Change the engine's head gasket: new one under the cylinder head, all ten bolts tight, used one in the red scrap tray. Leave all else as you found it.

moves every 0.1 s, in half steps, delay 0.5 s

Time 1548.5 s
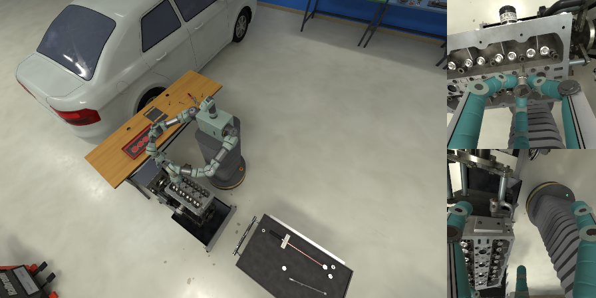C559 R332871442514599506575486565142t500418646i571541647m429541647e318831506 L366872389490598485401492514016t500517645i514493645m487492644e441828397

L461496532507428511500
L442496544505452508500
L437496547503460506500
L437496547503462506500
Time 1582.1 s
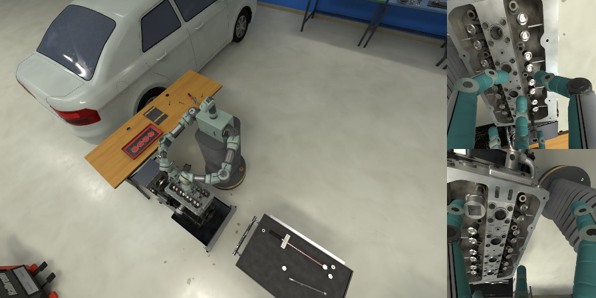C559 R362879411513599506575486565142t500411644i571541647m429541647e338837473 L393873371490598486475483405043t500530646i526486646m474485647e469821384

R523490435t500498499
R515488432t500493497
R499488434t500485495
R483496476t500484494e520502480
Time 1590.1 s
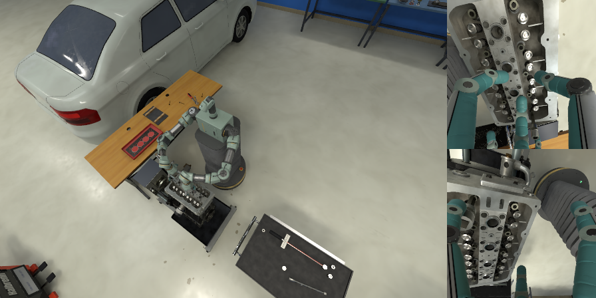C559 R361881419514599505575486565142t500417646i571541647m429541647e333839481 L393872372490598485475483405043t500530646i526486646m474485647e469820384

R497490436t500486495
R484496480t500487495
R481500528t500497499
R477502565t500501501
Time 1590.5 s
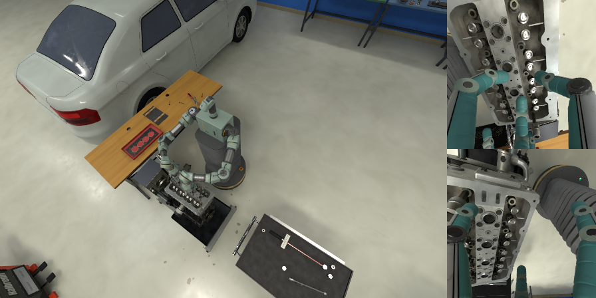C559 R364880414514599506576485564142t500428650i571541647m429541647e336840477 L393872372490598485475483405043t500530646i526486646m474485647e469821384

R475502573t500503501
R490506573
R507508568t500510504
R521502524t500509504
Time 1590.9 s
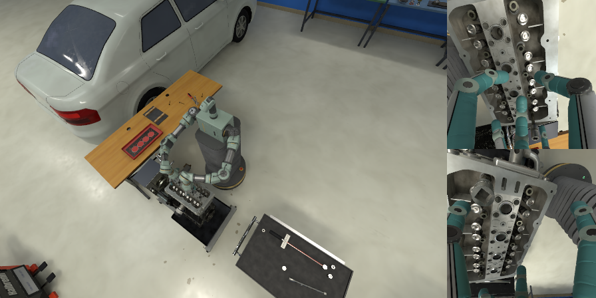C559 R364880406514599507575485565142t500415645i571541647m429541647e341838471 L393873371490598486475484404043t500530646i526486646m474485647e469821384

R519494472t500503501e529504467
R522492439t500499500
R521492433t500498499
R513490432t500492498
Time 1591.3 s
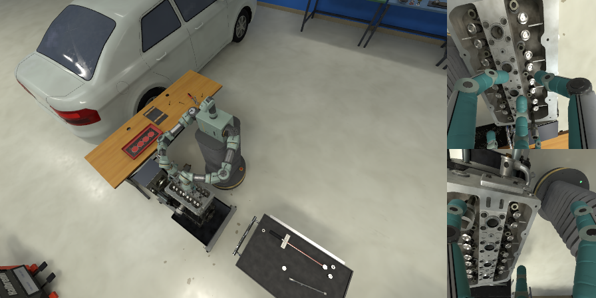C559 R360881417513599505575486565142t500415645i571541647m429541647e334839478 L393872372490598485475483405043t500530646i526486646m474485647e469821384

R497490436t500486495
R484496478t500486495
R481500530t500496498
R477500565t500501501
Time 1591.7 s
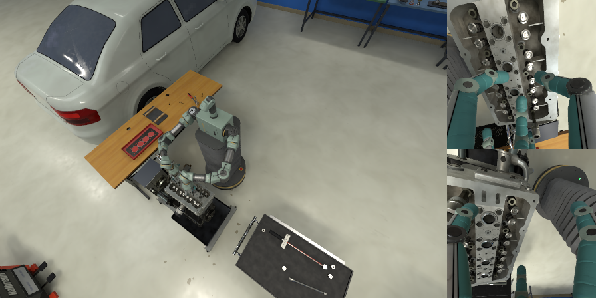C559 R364881414514599506576485564141t500428650i571541647m429541647e336840477 L393872372490598485475483405043t500530646i526486646m474485647e469821384

R475502573t500503501
R489506571t500505502
R505510572t500510504
R516508553t500509504
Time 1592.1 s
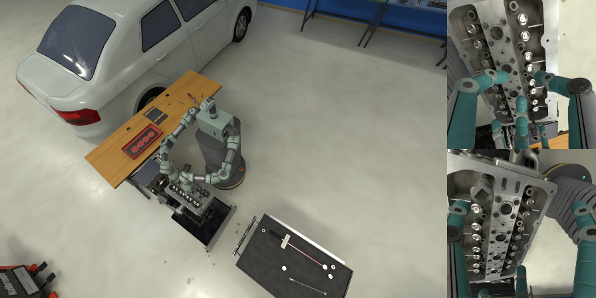C559 R363880406514599507575485565142t500415645i571541647m429541647e341838471 L393873371490598486475484404043t500530646i526486646m474485647e469821384

Rt500503501
Rt500499500
Rt500498499
hold
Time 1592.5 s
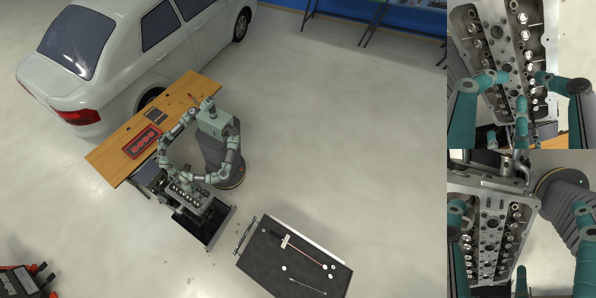C559 R360881417513599505575486565142t500415645i571541647m429541647e334839478 L393872372490598485475483405043t500530646i526486646m474485647e469821384

hold
hold
R507492475
R513490448e541500449
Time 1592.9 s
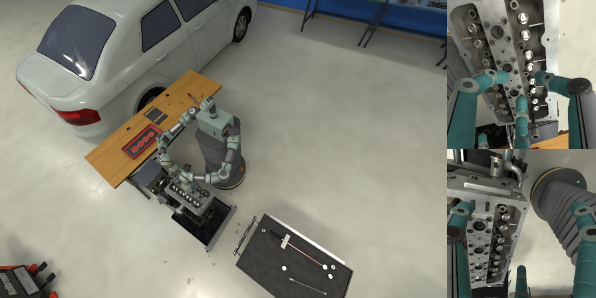C559 R362882422514599506575486565142t500419647i571541647m429541647e331840483 L393872372490598485475483405043t500530646i526486646m474485647e469821384

R519488432
R521490435
R515488432
R499490434t500486495
R483496476t500486495
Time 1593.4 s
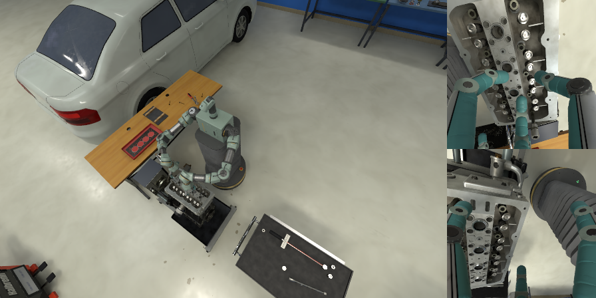C559 R362882421514599506575486565142t500418647i571541647m429541647e332840482 L393872372490598485475483405043t500530646i526486646m474485647e469821384

R481502528t500496498
R477502565t500501501
R478502575
R490504573t500504502
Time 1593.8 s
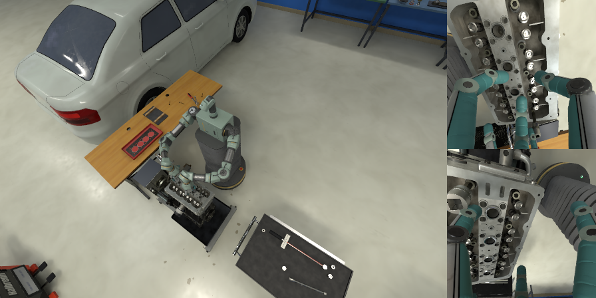C559 R366880410514599506575485564141t500428650i571541647m429541647e340839472 L393872372490598485475483405043t500530646i526486646m474485647e469821384

R507508568t500510504
R519502524t500510504
R517496472t500503501e529506467
R520492440t500499500
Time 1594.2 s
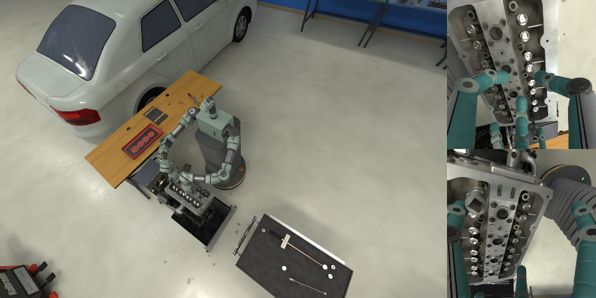C559 R362880409514599506575486565142t500414645i571541647m429541647e339839473 L393873371490598486475484404043t500530646i526486646m474485647e469821384

R523490433t500498499
R515488434t500492497
R499488436t500486495
R484496478t500486495
